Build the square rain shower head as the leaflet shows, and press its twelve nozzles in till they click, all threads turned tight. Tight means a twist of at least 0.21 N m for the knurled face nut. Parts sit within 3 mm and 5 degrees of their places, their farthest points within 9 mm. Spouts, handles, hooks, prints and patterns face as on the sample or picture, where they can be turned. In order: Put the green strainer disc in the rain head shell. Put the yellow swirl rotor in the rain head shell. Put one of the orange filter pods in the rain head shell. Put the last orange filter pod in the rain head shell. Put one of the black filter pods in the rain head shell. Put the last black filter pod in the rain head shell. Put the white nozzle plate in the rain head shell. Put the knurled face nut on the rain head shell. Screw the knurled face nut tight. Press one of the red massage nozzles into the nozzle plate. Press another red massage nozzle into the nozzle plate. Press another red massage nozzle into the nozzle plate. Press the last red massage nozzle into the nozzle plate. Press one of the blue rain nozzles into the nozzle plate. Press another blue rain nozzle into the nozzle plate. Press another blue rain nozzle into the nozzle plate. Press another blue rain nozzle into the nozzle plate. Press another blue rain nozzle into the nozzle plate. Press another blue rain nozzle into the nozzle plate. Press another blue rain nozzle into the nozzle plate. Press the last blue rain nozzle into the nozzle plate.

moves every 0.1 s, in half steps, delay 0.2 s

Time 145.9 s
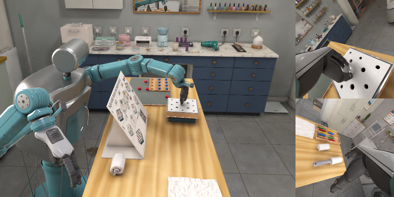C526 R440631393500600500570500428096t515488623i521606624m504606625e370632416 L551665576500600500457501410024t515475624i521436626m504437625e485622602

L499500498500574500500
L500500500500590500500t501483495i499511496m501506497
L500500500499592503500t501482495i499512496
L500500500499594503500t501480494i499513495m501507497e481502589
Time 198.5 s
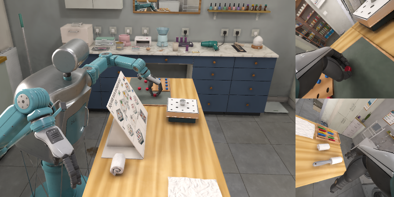C526 R440631393500600500570500428096t515488623i521606624m504606625e370632416 L514684638501600500400501493017t515470624i524438625m507437625e430640680

L500470500m500505498
L502456496
L508440486501502502500
L520432470
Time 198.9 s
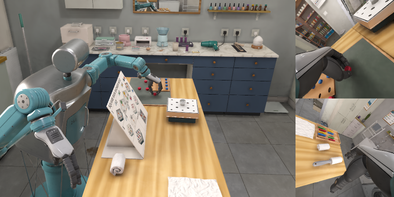C526 R440631393500600500570500428096t515488623i521606624m504606625e370632416 L514681638501600500400501493015t515469624i524438625m506438625e430640680

L534436446500504500500
L546448423500506500500
L554462412500506500500e597488452
L558472407500506500500e595486441
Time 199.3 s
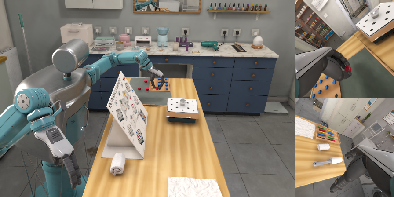C526 R440631393500600500570500428096t515488623i521606624m504606625e370632416 L518668632500600500400500494015t515469624i524439625m506438625e440639677

L558476405500506500500e588484436
L558482405500506500500e581484431
L557484406501506497500
L557486406501506497500
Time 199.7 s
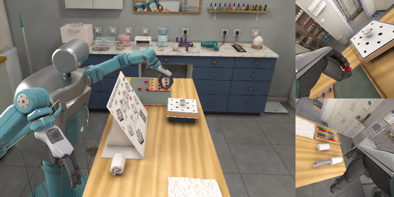C526 R440631393500600500570500428096t515488623i521606624m504606625e370632416 L530661612500600500400500499015t515469624i524439625m506438625e460637665

L558484405499506498500
L558484405499508498500
L558488405499508498500
L558494407499506498500
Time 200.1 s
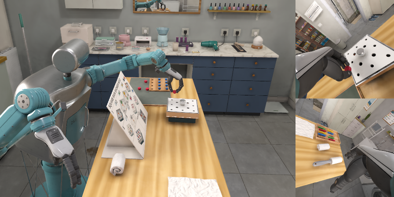C526 R440631393500600500570500428096t515488623i521606624m504606625e370632416 L542658592500600500400500503015t515469624i524439625m506438625e475634648

L551504416499506498500
L542518432e521494428
L524534461
L508540486499502498500
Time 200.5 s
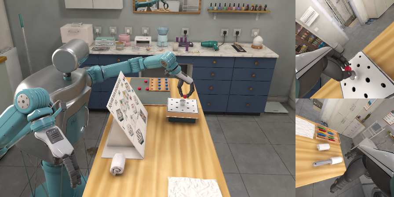C526 R440631393500600500570500428096t515488623i521606624m504606625e370632416 L554656572500600500400500508015t515469624i524439625m506438625e484632628

L503534501
L501518502
L500508500
L500502500
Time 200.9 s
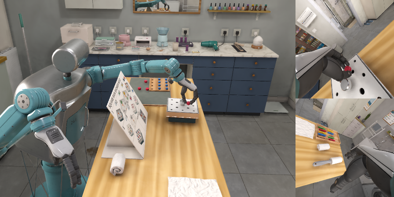C526 R440631393500600500570500428096t515488623i521606624m504606625e370632416 L557664567500600500400500510015t515469624i524439625m506438625e486634623

hold
hold
L500510500t501487496i499506498m500506497
L500520500t501486496i499507498m500507497
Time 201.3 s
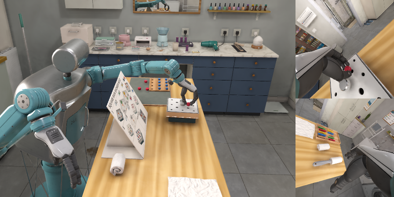C526 R440631393500600500570500428096t515488623i521606624m504606625e370632416 L557665567501600500400501510015t515469624i524439625m506438625e486634624

L500522500
L498518501
L498510501
hold
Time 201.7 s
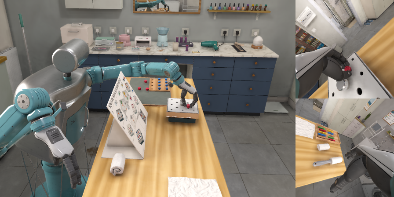C526 R440631393500600500570500428096t515488623i521606624m504606625e370632416 L557668567501600500400501510015t515469624i524439625m507438624e486636624

L500506500501500502500
hold
hold
L500508500t503478492i498510497m499510496
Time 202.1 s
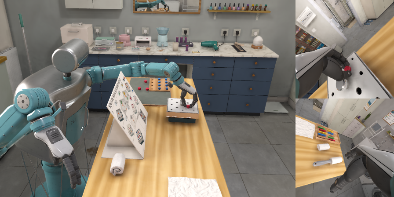C526 R440631393500600500570500428096t515488623i521606624m504606625e370632416 L557668567501600500400501510015t515468624i524439625m507438624e486636625

L500512500t503474490i498513496m499512495
L498520501t503474490m499513495
L499528503501502502500i497513495
L500536504501514502500
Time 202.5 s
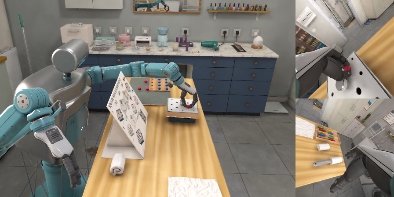C526 R440631393500600500570500428096t515488623i521606624m504606625e370632416 L557669567501600500400501510014t515468624i524439625m506438624e486637625

L501540506501526502500
L499536507502520503500
L501536506504508502500
hold
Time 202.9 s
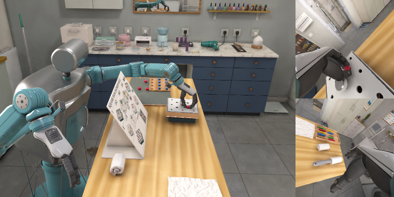C526 R439631393500600500570500428096t515488623i521606624m504606625e370632416 L557670568502600499402502521013t517467623i524438625m506438625e485638627

hold
L501520502503500505500t501481493i498511496m500509496
L500506500t500493498i500504499m500503499
L500502500t500501500i500499500m500499500
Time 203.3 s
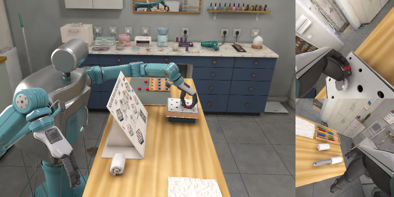C526 R439631393500600500570500428096t515488623i521606624m504606625e370632416 L557670568502600499403502523013t517467623i524438625m506438625e485639627

Lt500501500
L500502500500502500500t500501500i499498500m500498500
L500500500t500502500i500498500m500498500
L500492500500500500500t500503500i500497500m500497500
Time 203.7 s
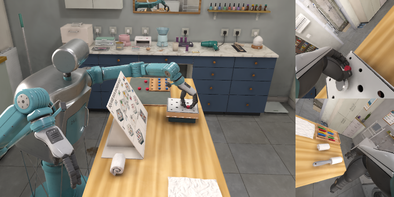C526 R440631393500600500570500428096t515488623i521606624m504606625e370632416 L557670568500600500403500523017t517469624i524436625m506437625e485638626

L500482500i500497500m500497500
L500466500t500502500e500476496
L498454504t499502500i500498500
L487450521500506500500m500499500
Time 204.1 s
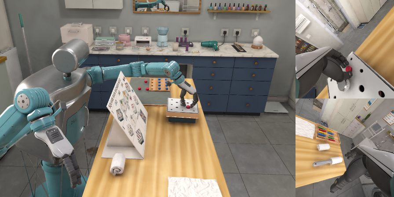C526 R440631393500600500570500428096t515488623i521606624m504606625e370632416 L557667568500600500403500523023t517472624i524433625m506433625e485637626

L474456547500512500500t498502501
L459474574500520500500
L447492590500524500500
L443506594501526502500
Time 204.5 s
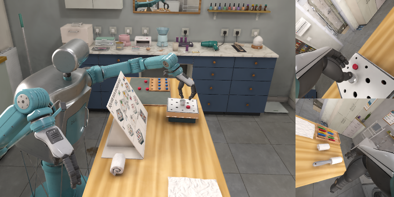C526 R440631393500600500570500428096t515488623i521606624m504606625e370632416 L553657574501600500404501529027t516474624i524432625m506432625e484633631

L444510596501526502500
L444512596499526503500m501499501
L444512596499528503500
L444512596500528500500
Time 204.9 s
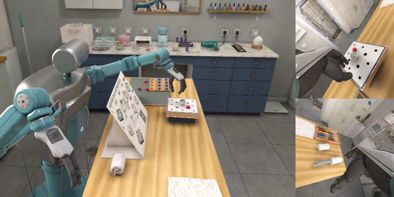C526 R440631393500600500570500428096t515488623i521606624m504606625e370632416 L541658594501600500411501547027t515474625i524432625m506432625e474636651

L444512596500526500500
L444514596501526502500
L444512596501526502500
L444512596501526502500
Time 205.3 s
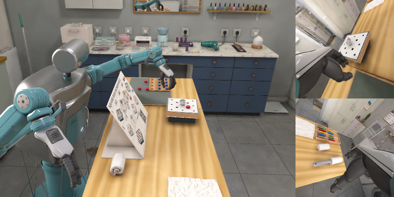C526 R440631393500600500570500428096t515488623i521606624m504606625e370632416 L529661615501600500422501563028t515474625i524432625m507431626e458639667

L446512595499526503500
L446514595499526503500
L446514595500526500500
L445520593502526499500
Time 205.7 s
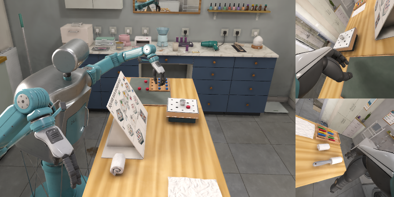C526 R440631393500600500570500428096t515488623i521606624m504606625e370632416 L518663635500600499436501577028t515474625i524432625m507431626e443640676

L446526591501526502500e453502515
L455536579501522502500
L465542564500518500500
L476544543501512502500
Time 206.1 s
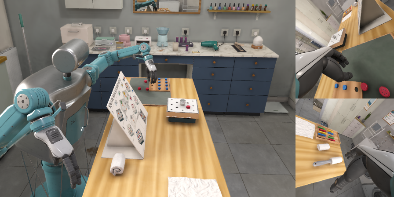C526 R440631393500600500570500428096t515488623i521606624m504606625e370632416 L506668654500600499451501587028t515474625i524432625m507431626e430639680

L486542524501506502500
L494530510
L498516504502502499500
L500508500
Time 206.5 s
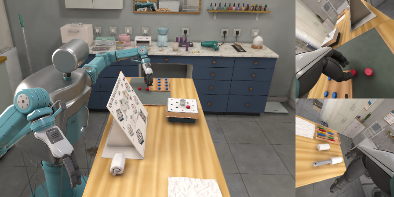C526 R440631393500600500570500428096t515488623i521606624m504606625e370632416 L501677662500600499458501591028t515474625i524432625m507431626e425639681

L500504500
hold
hold
L500508500
L501516502
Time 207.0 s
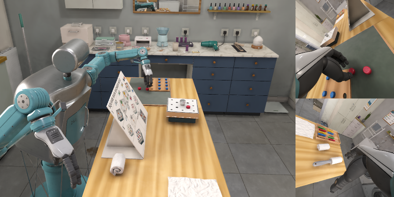C526 R440631393500600500570500428096t515488623i521606624m504606625e370632416 L501678663500600500459500591028t515474625i524432625m507431626e425639681

L501522502
L500524500t500496500i500503500m500504500
L500520500t500494500i500505500m500506500
L500514500t500494500m500506500
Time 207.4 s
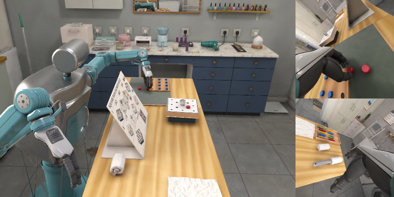C526 R440631393500600500570500428096t515488623i521606624m504606625e370632416 L501682663500600500459500591028t515474625i524432625m507431626e424639681

L500508500t500495500i500505500m500506500
Lt500500499i500505500m500501500
Lt500498499i500501500m500502499
Lt500493498i500501499m499504498
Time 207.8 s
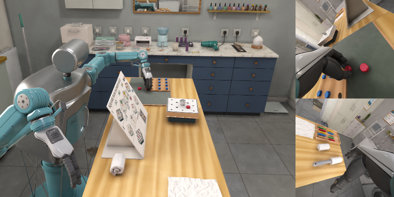C526 R440631393500600500570500428096t515488623i521606624m504606625e370632416 L501684663501600500459500591017t515470625i524437626m507437626e424639681

Lt501488498i499502499m499505498
Lt501489498i499503499
L500496500i499504499
L500488500t501491497m500506498
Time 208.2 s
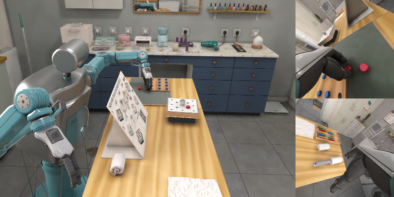C526 R440631393500600500570500428096t515488623i521606624m504606625e370632416 L501684663500600500459500591016t515468625i524437625m506437626e424639681

L500474500
L502458499t500490497i499505499
L509442488500496500500
L517434474500492500500
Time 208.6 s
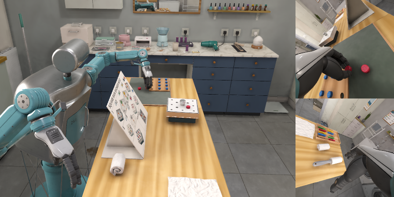C526 R440631393500600500570500428096t515488623i521606624m504606625e370632416 L501680663500600500459500591016t516468624i524437625m506438626e424639681

L533440453500484500500
L548450434498478501500t501489497i500505498
L557462422498474501500
L559472418500472500500
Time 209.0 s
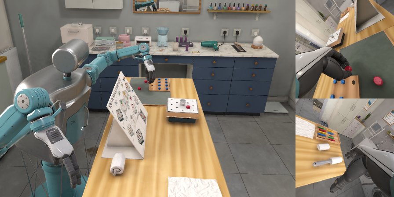C526 R440631393500600500570500428096t515488623i521606624m504606625e370632416 L507668656500600500451500587015t515468624i523437626m506438626e428639681

L560480415500470500500
L560484415499470498500t501488497
L560488415499470498500
L560488415500470500500e565498465
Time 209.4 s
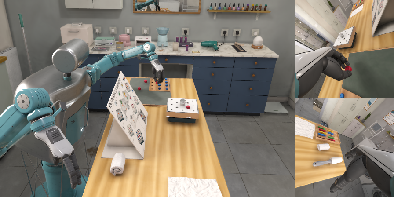C526 R440631393500600500570500428096t515488623i521606624m504606625e370632416 L519662638500600500434500575015t515468624i524438625m506438626e440639677

L562488414500470500500e569492459
L562486414499470498500
L561488417499470498500
L560488415500472500500
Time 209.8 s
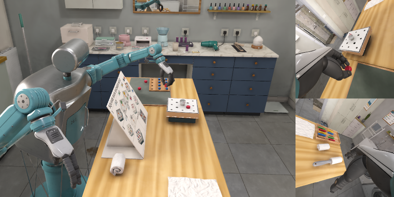C526 R440631393500600500570500428096t515488623i521606624m504606625e370632416 L532659620500600500419500559015t515468625i524438625m506438626e454639670

L560488415500472500500
L560490415500470500500
L560492415499470498500
L559496418501472497500
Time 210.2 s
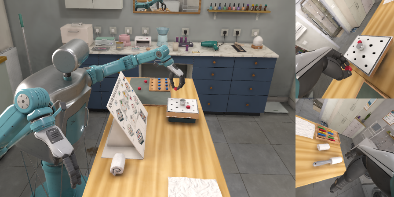C526 R440631393500600500570500428096t515488623i521606624m504606625e370632416 L545657602499600500409499541015t515468625i524438625m506438626e470637656

L552510426502474499500
L543522441500478500500e528492436
L525534467499488498500
L510538490
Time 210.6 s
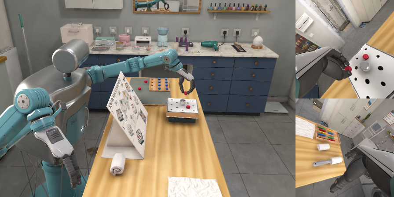C526 R440631393500600500570500428096t515488623i521606624m504606625e370632416 L557657585499600500402499522015t515468625i524438625m506438626e481634638

L502532499
L500518500
L498508501
hold
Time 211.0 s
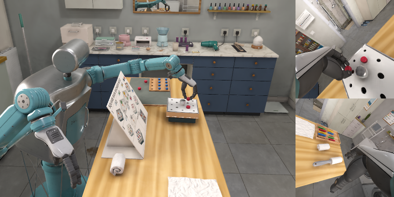C526 R440631393500600500570500428096t515488623i521606624m504606625e370632416 L559664583500600500402500518015t515468625i524438625m506438626e483636634

hold
L500500500
hold
L500506500t501485495i498507498m500508497
L500514500
L500520500t501484495i498508498m500509497
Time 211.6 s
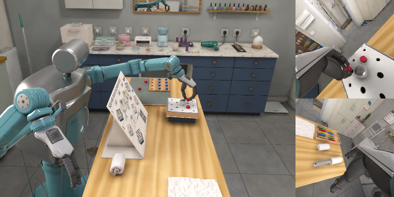C526 R440631393500600500570500428096t515488623i521606624m504606625e370632416 L559665583500600500402500518015t515468625i524438625m506438626e483636635

L501520502
L501514502
hold
hold
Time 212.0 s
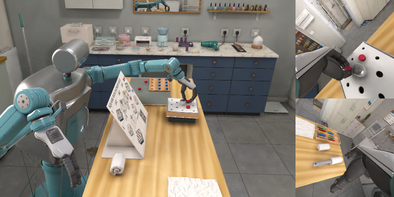C526 R440631393500600500570500428096t515488623i521606624m504606625e370632416 L559668583501600500402501518014t515468624i523438625m507438626e482638635

L500512500t501481493i499509497m499510496
L500514500t502473489i498513495m499513494
L498522501t502471488
L499532503501502502500t503471488m500513494
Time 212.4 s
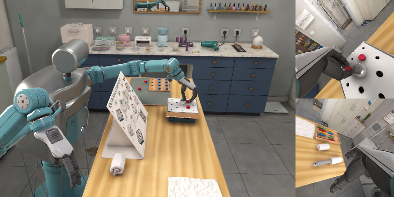C526 R440631393500600500570500428096t515488623i521606624m504606625e370632416 L559668583501600500402501518014t515468624i523438625m506439626e482638635

L500540504502514503500
L501544506502526503500
L501542506502522503500
hold
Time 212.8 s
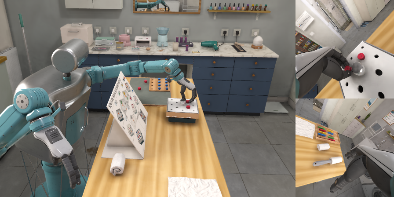C526 R439631393500600500570500428096t515488623i521606624m504606625e370632416 L559669583502600499403502522014t514468624i523439625m507438625e482639636

L502538503
hold
hold
L501520502t501486495i499507498m499508497
L500506500t500499500i500501500m500501500
